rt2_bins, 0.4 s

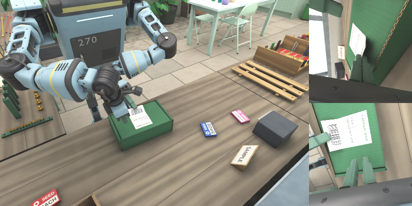R 564 -81 126, -10 21 -97, 99 -10 -12, 12. L 490 -2 92, 88 16 -46, -47 5 -88, 0. Base. Camera 1039 -241 634, -64 40 -66, 54 84 0

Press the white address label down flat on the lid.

0 133 179 113 128 128 129 228 128 128 128 128 128 128 255 128 128 128
